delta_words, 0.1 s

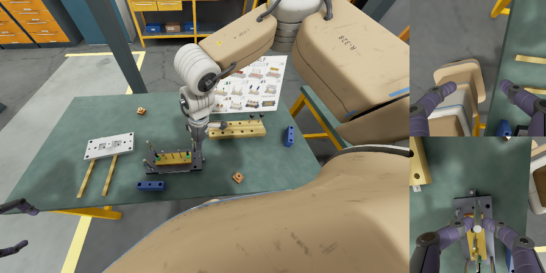R -16 460 269, 1 100 1, -6 1 -100, 8, tips 0 -13 146, 0 12 146. L -491 461 5, 1 100 0, -25 0 97, 58, tips 0 38 145, 0 -37 146. Base. Head -24 56. Camera 631, 0 83 56, 100 0 0

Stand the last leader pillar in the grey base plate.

R left 22 down 6 near 24 tipaway 0 close 8t500507497i500489495 L right 0t500500500i500500500 B500500500
